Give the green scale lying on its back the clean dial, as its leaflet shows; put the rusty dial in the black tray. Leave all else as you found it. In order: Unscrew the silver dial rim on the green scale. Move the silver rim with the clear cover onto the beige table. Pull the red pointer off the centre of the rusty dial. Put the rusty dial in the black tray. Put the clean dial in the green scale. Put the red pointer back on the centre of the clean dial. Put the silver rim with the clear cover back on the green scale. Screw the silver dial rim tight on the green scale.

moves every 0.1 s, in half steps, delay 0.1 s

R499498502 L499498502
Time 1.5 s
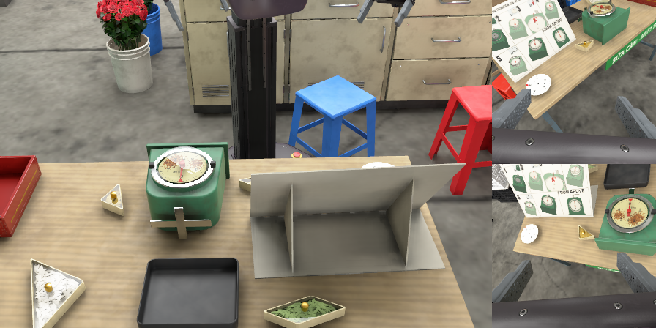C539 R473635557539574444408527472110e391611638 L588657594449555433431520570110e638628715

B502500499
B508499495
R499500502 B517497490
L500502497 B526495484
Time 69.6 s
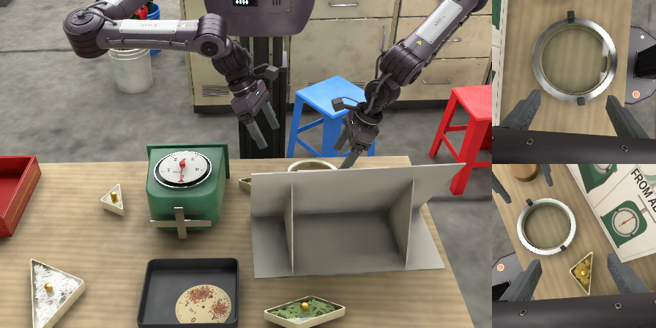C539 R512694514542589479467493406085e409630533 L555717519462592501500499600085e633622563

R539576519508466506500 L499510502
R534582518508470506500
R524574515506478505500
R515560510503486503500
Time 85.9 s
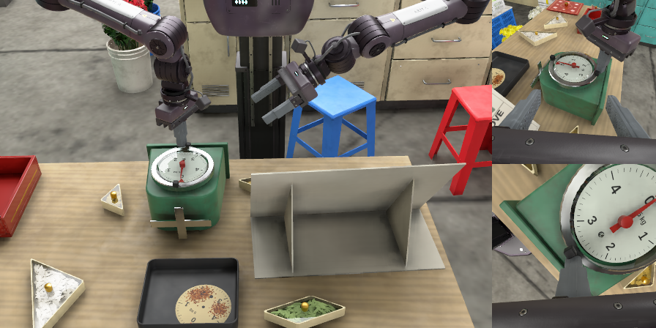C539 R457700517500600500444500417000e393606545 L504670510416550478475500597085e630626557

R562498484500536500500e555498449
R561498470500536500500
R556498453501536498500e560494456
R547498433500532497500e563484461
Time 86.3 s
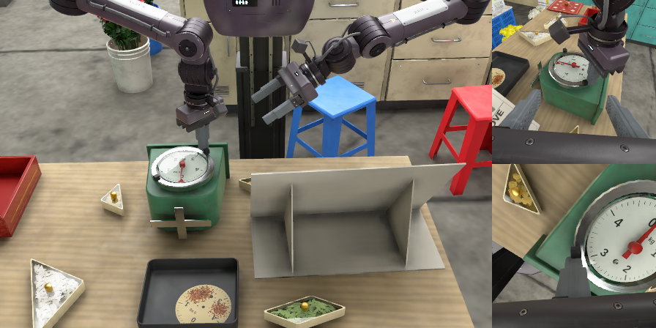C539 R471700512499600500423500436000e405604533 L504670510416550478475500597085e630627557

R534498414498528499500e555490468
R506498404499518502500e543502476
R482498402e527498486
R452498414498502499500
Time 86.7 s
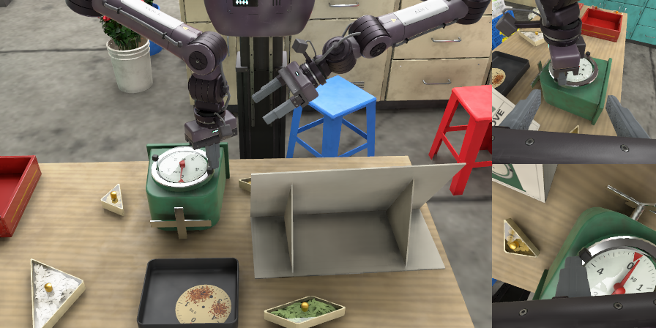C539 R476700492499600501413500451000e416602526 L504670510416550478475500597085e630626557

R428498430
R409498456
R399498482
R398498514
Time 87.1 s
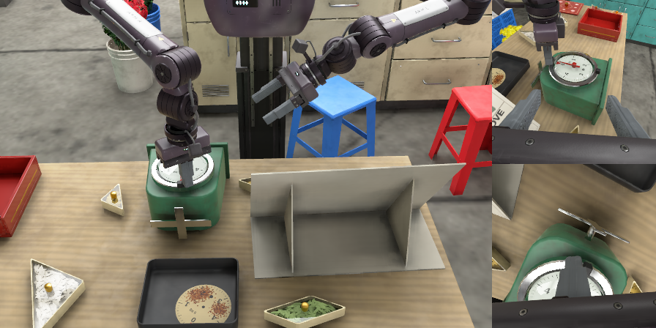C539 R460700479500600500413500451000e414602527 L504670509416550478475500597085e630627557

R405500541
R423500566
R443500588e435498563
R473498597e446498559
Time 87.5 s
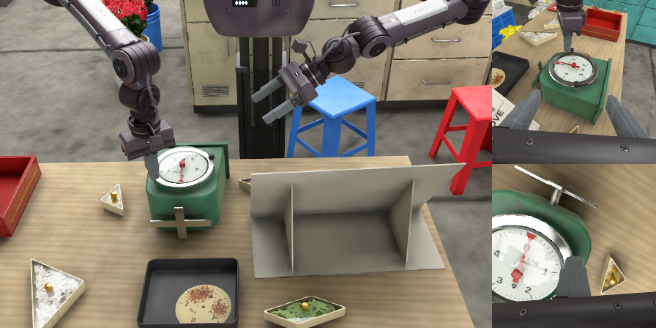C539 R441700489500600500413500451000e398601539 L504670510416550478475500597085e630627557

R500498601e459504550
R531500598e481504526
R557500585e501500498
R580498563
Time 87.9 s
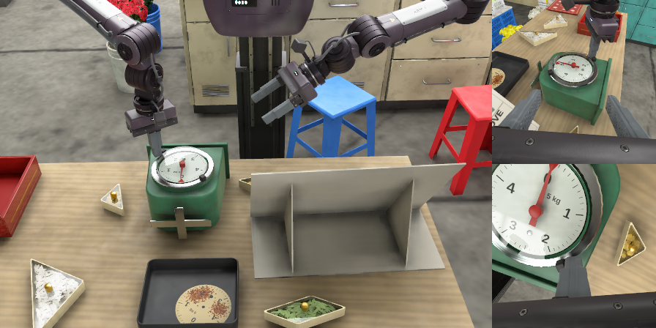C539 R443700510500600499413500451000e389601551 L504670510416550478475500597085e630627557

R595498539
R602500508
R599500483
R583498462e578496437
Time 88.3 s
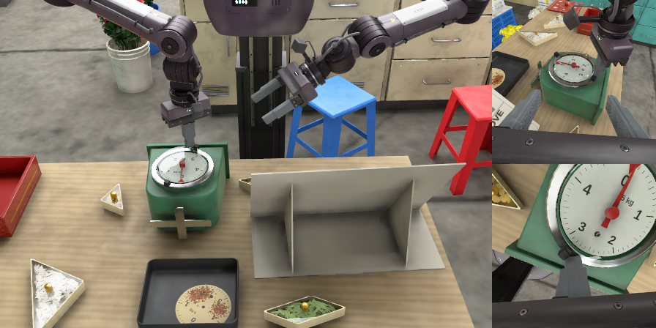C539 R464700516499600500413499451000e398601539 L504670510416550478475500597085e630626557

R563498451
R538498456
R518498471
R507498482
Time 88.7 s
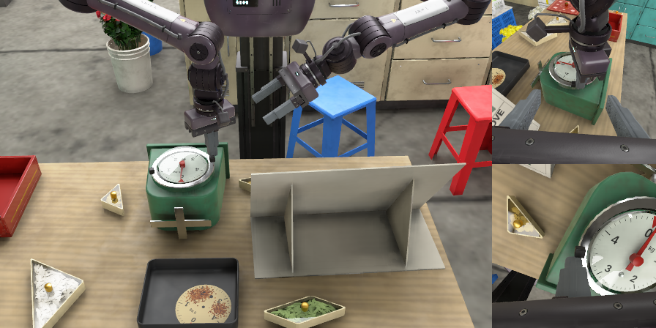C539 R476700506499600500413500451000e412601529 L504670509416550478475500597085e630626557

R503498490
R502498491
R502498491
R502498491
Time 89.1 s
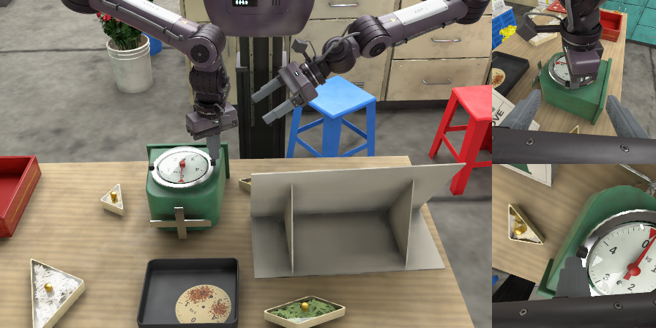C539 R477700503500600500413500451000e414601528 L504670510416550478475500597085e630626557

R502500494
R501500496
hold
hold
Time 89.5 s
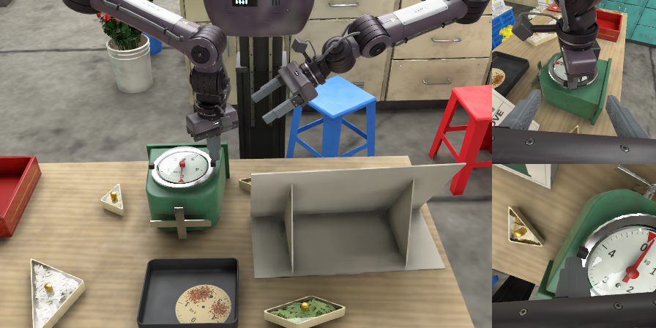C539 R477700502500600500413500451000e415601527 L504670510416550478475500597085e630626557

R499498504
R497492510
R498476512
R500460510e501468506
R499462507e503462505
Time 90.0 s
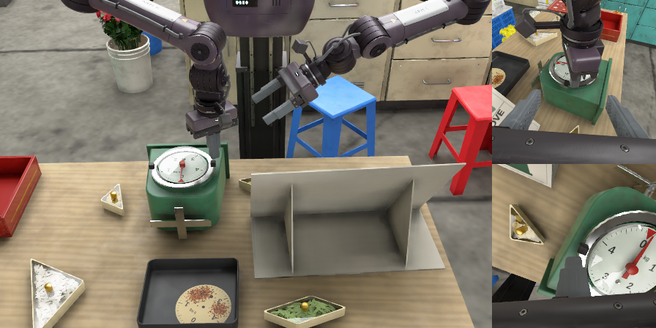C539 R477697503500600500413500451000e413600528 L504670509416550478475500597085e630626557

R499474504e505472504
R499486502
hold
R499500502
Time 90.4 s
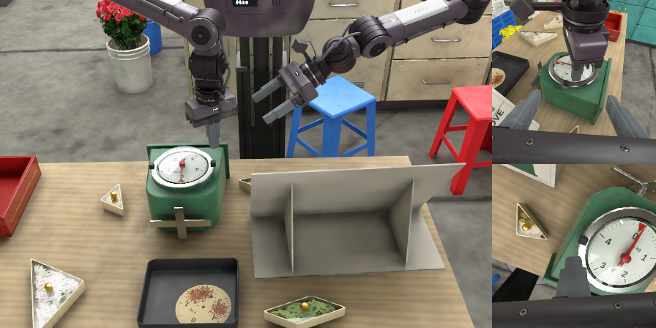C539 R477691504500600500413500451000e414594529 L504670510416550478475500597085e630627557

hold
hold
hold
hold
R497500500
